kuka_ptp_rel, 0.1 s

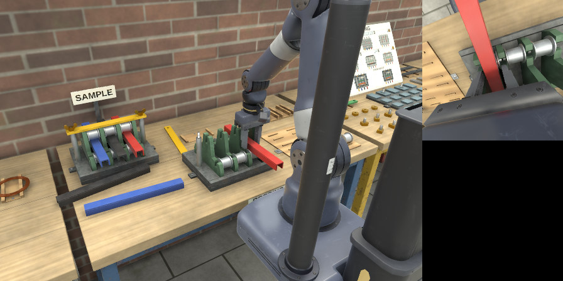R joints 5 18 116 0 45 -5, 368 -28 91, 1 0 -100, 0 100 0, 42. Torso joints 484. Base. Camera -374 558 633, 75 -44 -50, -50 -86 0

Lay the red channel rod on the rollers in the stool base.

PTP_REL {A1 0.04, A2 -0.36, A3 0.48, A4 0.00, A5 -0.12, A6 -0.04}
GRIP(43.3)
